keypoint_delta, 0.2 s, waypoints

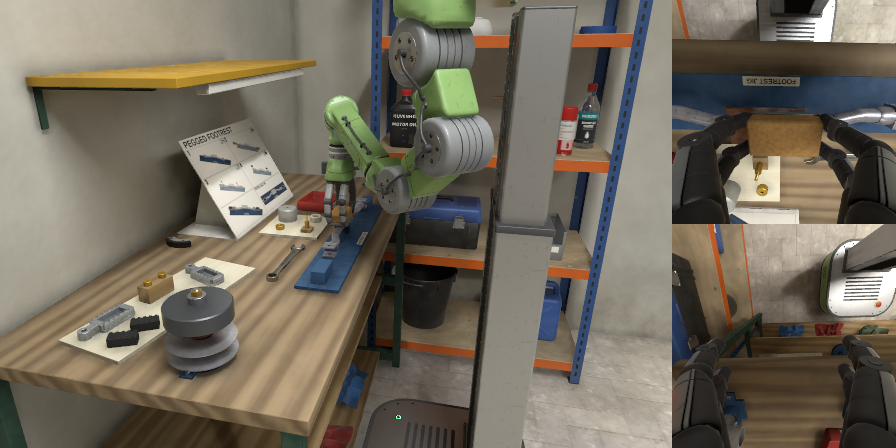R 289 422 1617, 0 100 0, -25 0 -97, 126, tips 18 -74 147, 18 74 147, -18 74 147, -18 -74 147. L 8 419 1219, 0 100 0, -25 0 -97, 72, tips 18 45 146, 18 -43 146, -18 -43 146, -18 45 146. Base. Camera 505, 0 35 94, 100 1 0

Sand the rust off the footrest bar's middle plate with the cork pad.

R500500499i500500500m500500500 L507505526504500513496500484t500449481i500568463m500568463r500430463 B500500500
